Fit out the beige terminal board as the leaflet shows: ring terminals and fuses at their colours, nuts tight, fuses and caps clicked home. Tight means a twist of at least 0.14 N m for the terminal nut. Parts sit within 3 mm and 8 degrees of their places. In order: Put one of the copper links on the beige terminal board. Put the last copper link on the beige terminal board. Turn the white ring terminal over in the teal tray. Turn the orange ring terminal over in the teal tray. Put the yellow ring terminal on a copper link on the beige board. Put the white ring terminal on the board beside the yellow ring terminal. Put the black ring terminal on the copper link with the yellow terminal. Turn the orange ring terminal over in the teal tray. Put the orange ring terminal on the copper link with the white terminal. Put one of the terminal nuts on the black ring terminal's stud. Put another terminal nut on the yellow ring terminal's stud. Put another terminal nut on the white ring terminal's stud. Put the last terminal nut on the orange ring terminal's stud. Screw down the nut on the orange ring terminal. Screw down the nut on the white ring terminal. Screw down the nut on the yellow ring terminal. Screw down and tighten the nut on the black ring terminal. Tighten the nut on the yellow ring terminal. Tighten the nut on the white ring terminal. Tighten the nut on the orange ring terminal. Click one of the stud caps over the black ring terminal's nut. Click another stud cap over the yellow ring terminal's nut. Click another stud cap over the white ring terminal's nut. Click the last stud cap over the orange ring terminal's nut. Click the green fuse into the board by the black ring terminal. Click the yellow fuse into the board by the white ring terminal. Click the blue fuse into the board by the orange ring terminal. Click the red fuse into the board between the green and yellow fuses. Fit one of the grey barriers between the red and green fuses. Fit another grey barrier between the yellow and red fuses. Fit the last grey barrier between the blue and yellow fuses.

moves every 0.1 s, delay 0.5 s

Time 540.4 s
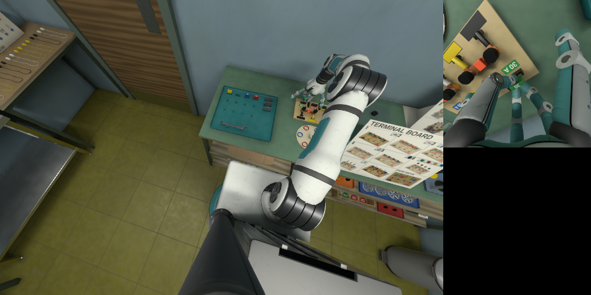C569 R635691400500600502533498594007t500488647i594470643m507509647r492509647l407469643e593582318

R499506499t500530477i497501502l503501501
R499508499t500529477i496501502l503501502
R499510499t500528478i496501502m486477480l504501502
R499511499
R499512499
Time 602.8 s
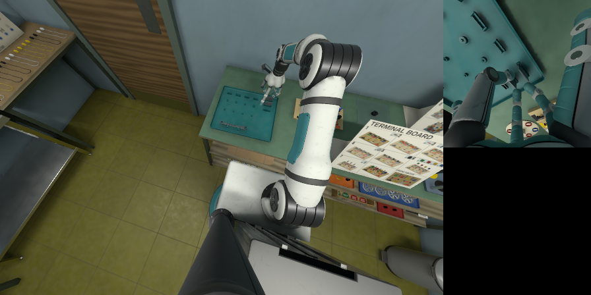C569 R576684405500600500596500473027t500479647i613463629m513517647r487517647l388463629e565567319

R501499498
hold
R500501499
R501511502
R502521505
R502524504499500500500
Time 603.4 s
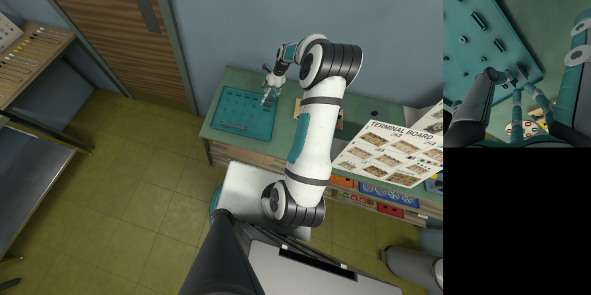C569 R576684406500600500596500473027t500479647i613463629m513517647r487517647l388463629e565567319

R502519502
R501513500
R501508499
hold
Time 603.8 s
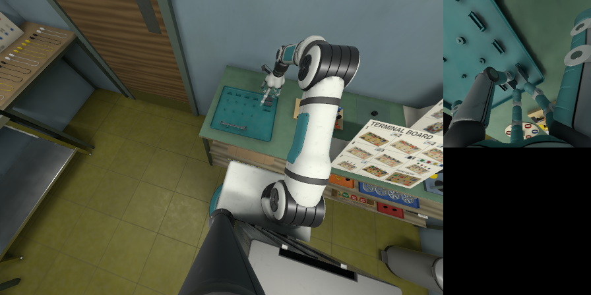C569 R576687406500600500596500473027t500479647i613463629m513517647r487517647l388463629e565568320

hold
R500499499
hold
hold
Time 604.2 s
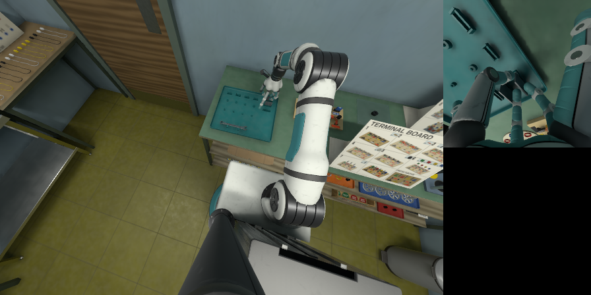C569 R577695407500600499596500473027t500479647i613463629m513517647r487517647l388463630e565575323

hold
Rt500504500m498497500r503496500
Rt500506500m497496500r504495500
Rt500506500m497495500
Rt500506499m497495499r504495499
Rt500506499m496495499r504495499
Rt500505500m496496500r504495500
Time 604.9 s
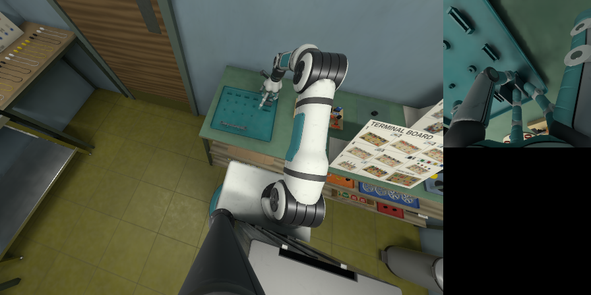C569 R577696407500600500596500473027t500479647i613463629m513517647r487517647l388463630e565575324

Rt500501499m499499499r501499499
Rt500504497i497501502m498497497r503497497l501501501
Ri494502505l504502504
Rt500505498i494502505m497497498r504496498l506502505
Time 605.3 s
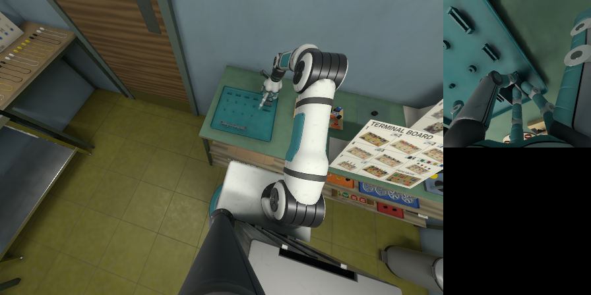C569 R577696407500600500596500473013t500487647i613463629m509512647r491512647l388463630e565575324

Ri495501504l506502505
Ri495502504r503497498l505501504
Ri495502504m496498499l505502504
R501497499i495502504l505502503
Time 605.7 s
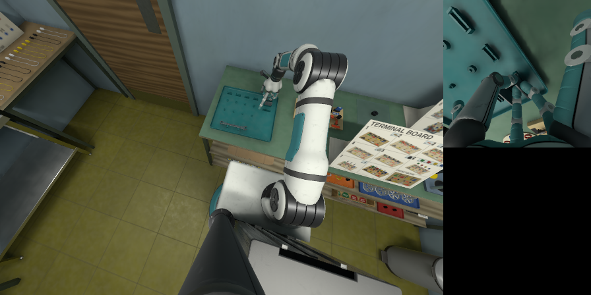C569 R577696407500600500596500473009t500489646i611464631m509510646r492510647l388464630e565575324

R501493499i495502504m496498498l503501502
R501487499t500503498i495501503r504498498l503501502
R501482499l504501502
R501480499
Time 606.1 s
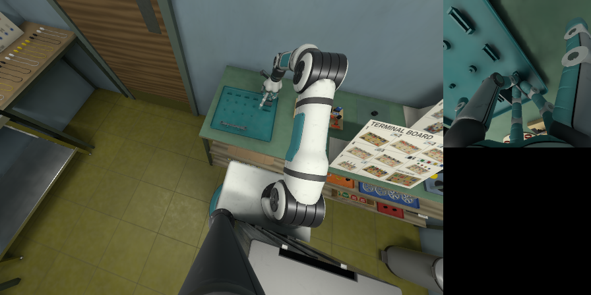C569 R577696408500600500596500473008t500490646i605466636m509510646r493509647l395466636e565575324

R500480499
R500485498
hold
R501498499
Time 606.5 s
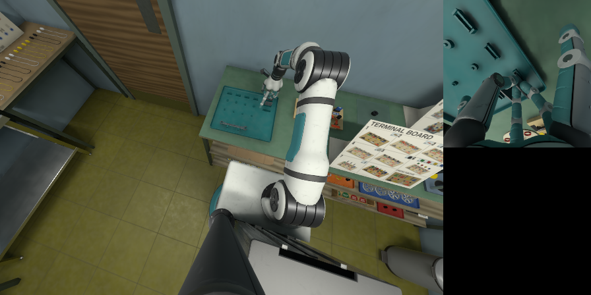C569 R577692407500600500596500473007t500490646i599468640m508510646r492509647l399467639e565574323

Rt500502499r505499498
hold
R508494497501496500500
R520485493501490500500
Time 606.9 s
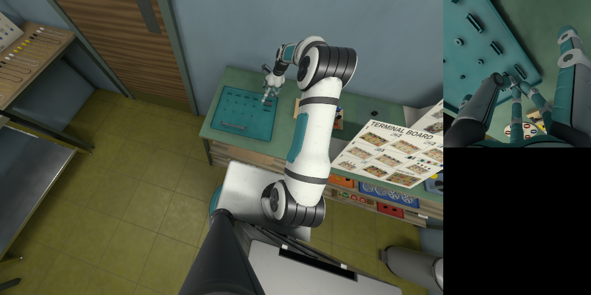C569 R577685407500600500596500473007t500490646i597468641m508510646r492509647l403468641e565570321

R536477490502482499500
R549474487503475499500
R557478485503471498500
R561487484503468497500m495497497
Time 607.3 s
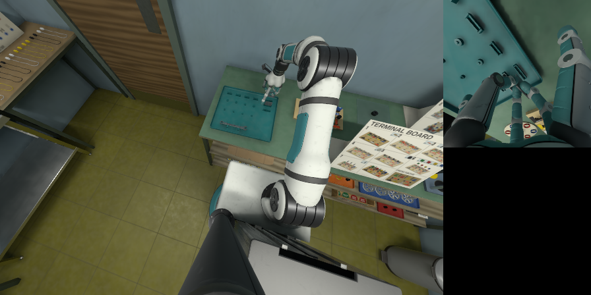C569 R577685407500600500596500473007t500490646i597468641m508510646r493509647l403468641e565570321

R562495484503467497500
R562498484502467497500
R563499483502467496500
R563499483503466495500
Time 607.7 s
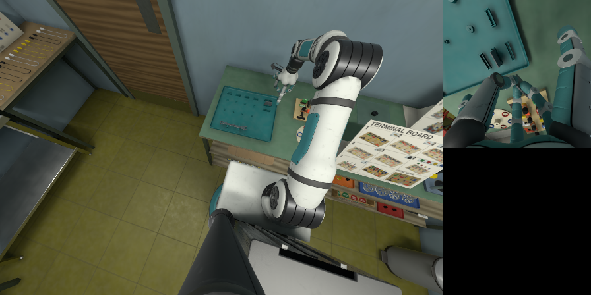C569 R594676403501600503600499503007t500490646i597468641m508510646r493509647l403468641e571564316

R563499483503466495500
R563499483502467494500
R558506485502469494500
R550517487502473494500
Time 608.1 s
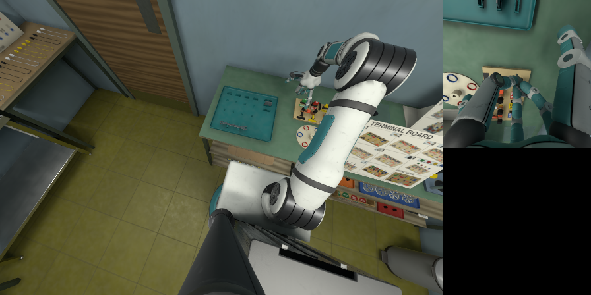C569 R620674397502600508587494550007t500490646i597468641m508510646r493509646l403468641e582561311

R534526490501482496500
R515528495501492498500
R502522499
R498510499
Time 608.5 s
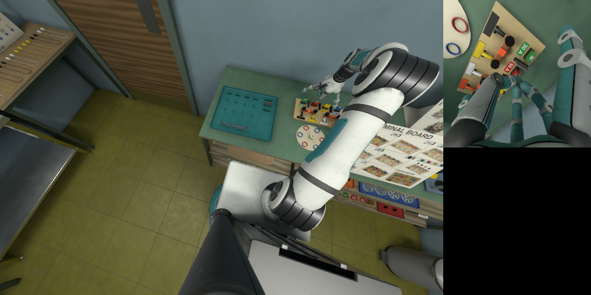C569 R647674390504599514552486584007t500490646i597468641m508510646r493509646l403468641e593564307

R499501499
hold
hold
hold
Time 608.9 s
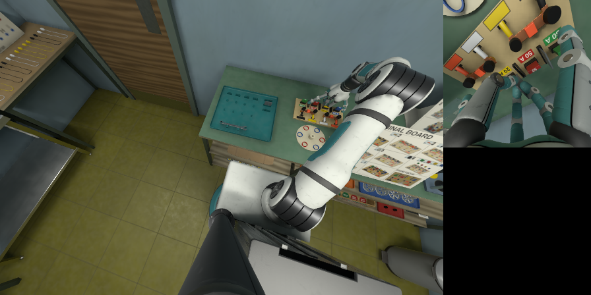C569 R659685387505599516531483593007t500490646i597468641m508510646r493509646l403468641e602572307

hold
R498499500
hold
Rt500501499m494497497r505498497
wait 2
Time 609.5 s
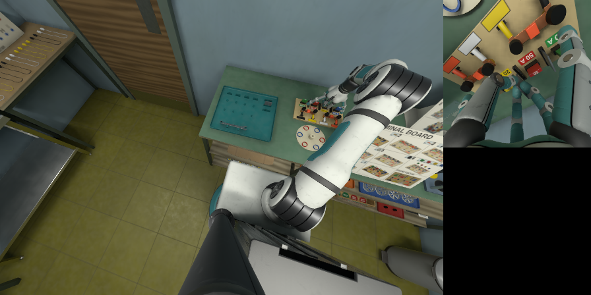C569 R659687387505599516531483593007t500490646i597468641m508510646r493509646l403468641e602573307

R500504498501500499500r505499498
R499509497501500498500t500501500
R499509498
R500505499
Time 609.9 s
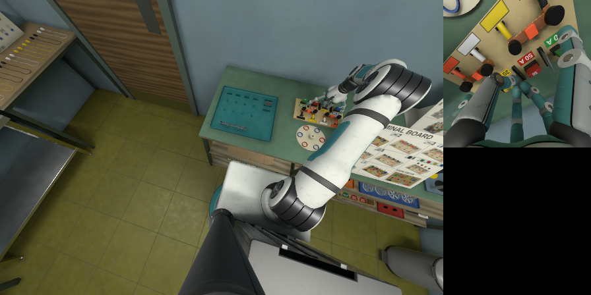C569 R659687388505599516531483593007t500490646i597468641m508510646r493509646l403468641e602573307

R500504499t500502499
R500504499
R499504498
R498503496
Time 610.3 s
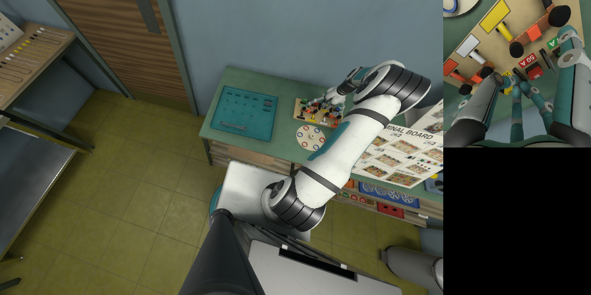C569 R659690387507598517531482593007t500489646i597468641m508510646r493509646l403468641e602573307

R497503494
R497503494
R498503495
hold
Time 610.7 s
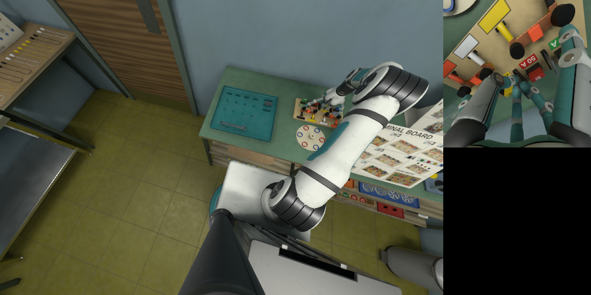C569 R659691387506598517531482593007t500490646i599468640m508510646r493509646l403468640e602575308

R499504496
R499506497
R499506498497500500500
R499506499494500501500
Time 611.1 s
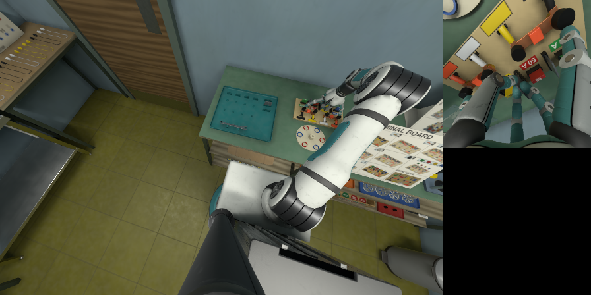C569 R659691386506598517531481593007t500490646i599470640m508510646r493509646l402471641e602574307

R499506500492500502500
R499505501492500502500
R500505501493500502500
R500504501493500501500
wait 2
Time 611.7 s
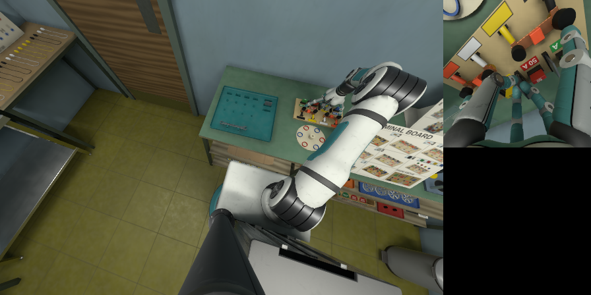C569 R659691386505599513532486594007t500490646i600470639m508510646r493509646l403471641e603576309

hold
Rt500501500i499501501m497499499r502499500
Rt500499500i500499500m500499500r500499500
Ri499500500m500501500r500501500
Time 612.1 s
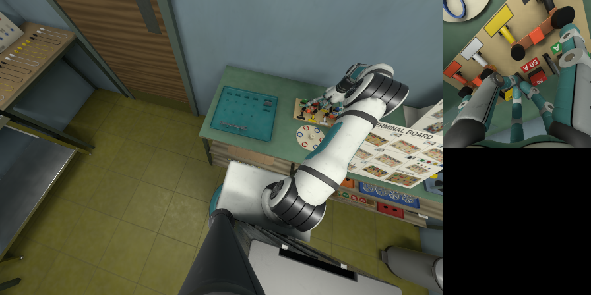C569 R659692387502600502532498595007t500490646i600468639m508510646r493509646l402469640e604584312

Ri499500500m500501500
Rt500499500m500501500r500502500
Rt500498500i500500501m501502499r500502499
Rt500494500m503505499r497505499l499500499
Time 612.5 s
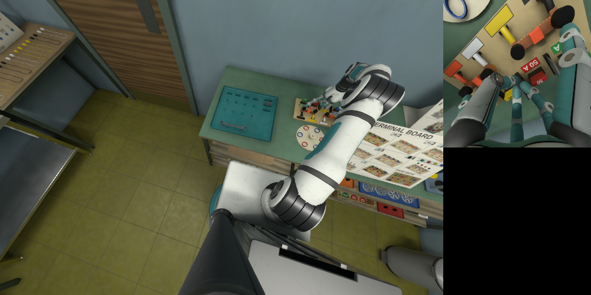C569 R659692387502600501532498595008t500490646i600467639m508510646r493509646l403469640e604585312

Rt500494500i507498496m503506499r497506499l492497495
Rm502504501r497504501l491497494
Ri509497493m500501501r497504502l486495490
Ri508497493l490496492
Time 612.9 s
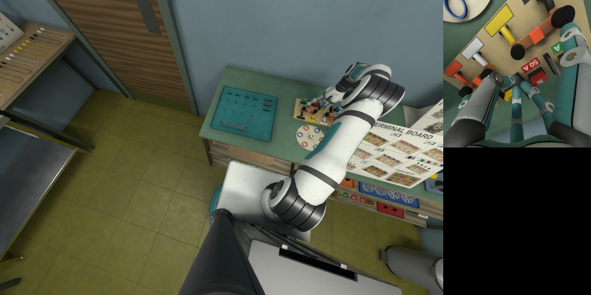C569 R659692387502600501532498595010t500488646i600467639m509511647r492510647l403469640e604585312

Ri508497492r496503502
Rt500499500i505498495r496503502
Rt500499501
Ri502499498r495503503
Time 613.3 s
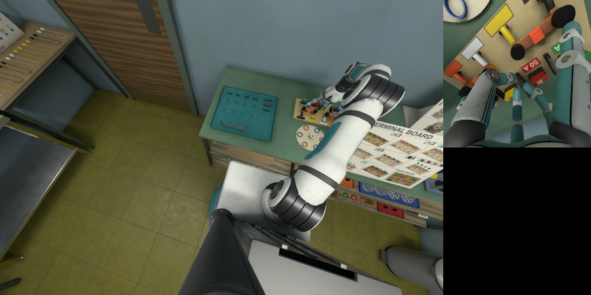C569 R659692387502600501532498595021t500482646i605467637m512516646r491514645l396466636e603585312

R498494499t500498501i503499497m502501501r494505503
R495483499500502501500t500498500m502502501r493506503
R483478501500509501500r495504501
R462481502500519500500m501501500r501499499
R446488504500527500500
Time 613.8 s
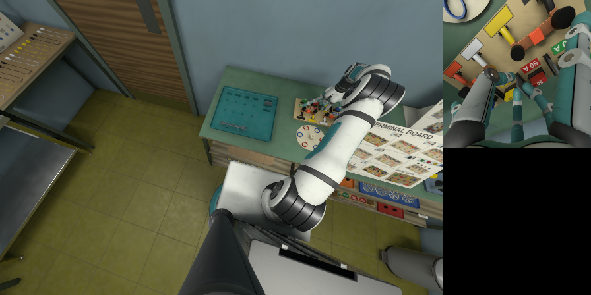C569 R659692387502600501532498595021t500481647i611464631m511516646r491515646l387463629e603584312

R439492505500530501500r503497499
R438495505500531501500
R438497505500532501500
R438499505500532501500
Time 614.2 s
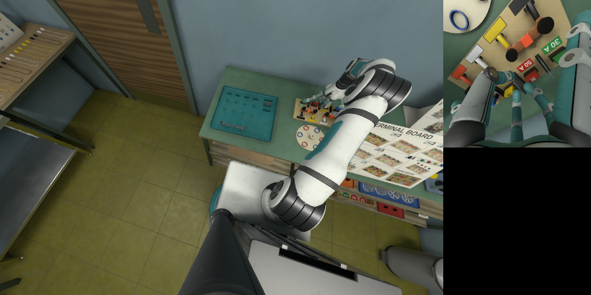C569 R653686387502600501541498591029t500479647i611464631m512517647r484520648l387463629e601580312

R438499505500532501500
R439499505500532501500
R439499505500532501500
R439499505501532501500
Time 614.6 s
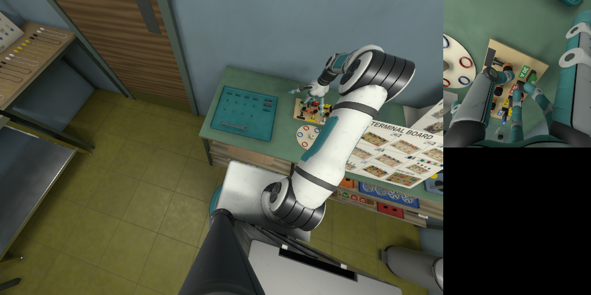C569 R628683390502600500576498564027t500479647i611464631m513517647r487517647l387463629e589568312

R440498505501531501500
R449499504500527501500
R462500503500520501500
R477499501500513501500
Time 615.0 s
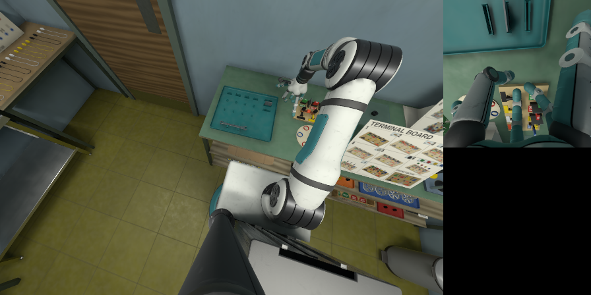C569 R601684393501600500598499522026t500479647i611464630m513517647r487517647l387463629e577562313

R491499499
R499499499
R501499499
hold
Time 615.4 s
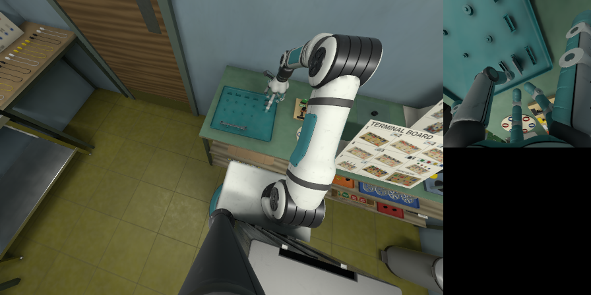C569 R578683395501600500598499480026t500479647i611464630m513517647r487517647l387463629e566560314

hold
hold
R502499498
hold
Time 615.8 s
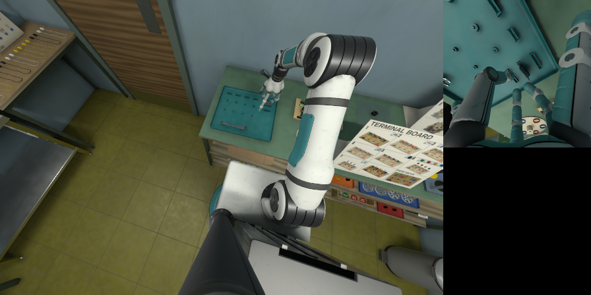C569 R573684396500600500596500472026t500479647i611464630m513517647r487517647l387463629e563560314

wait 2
R502510503
R503521507
R503525506
R502520503501500501500
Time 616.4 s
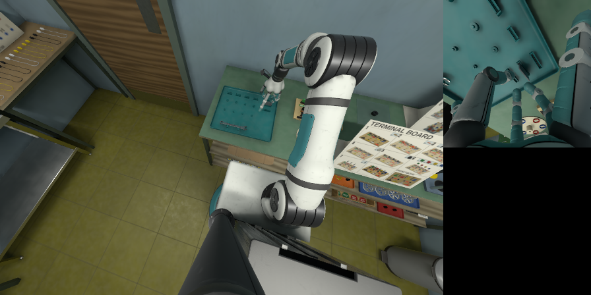C569 R574684395500600500596500472026t500479647i611464630m513517647r487517647l387463629e563560314

R501514500
R501508499501500500500
R500503499
hold
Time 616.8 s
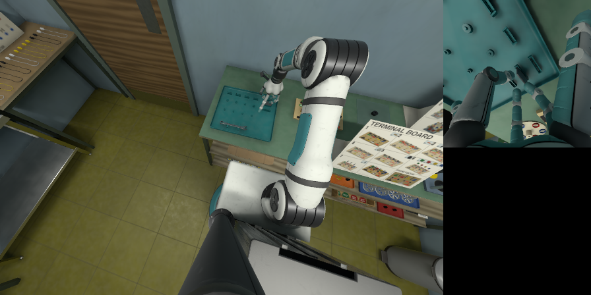C569 R574690398500600499596500472026t500479647i611464630m513517647r487517647l387463629e564563317

hold
R501499499
Rt500502500i501500499m499498500r502498500
Rt500505500m497496500r504496500
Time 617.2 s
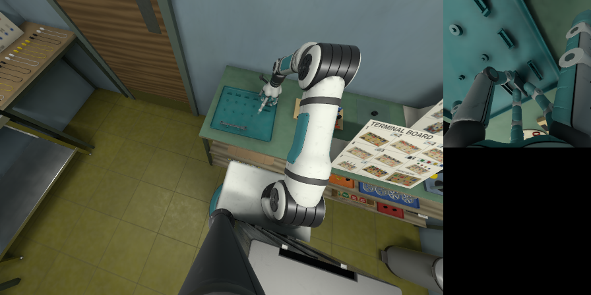C569 R575695398500600500596500472026t500479647i611464630m513517647r487517647l387463629e565568320

Rt500505500r504496500
Rt500505500i502499498m496495500r504495500
Rt500505500m496495500r503495500
Rt500505500m496495500r503495500
Rt500502499m498498499r502498499
Rt500504497i499500500m497497497r504496497l502501502
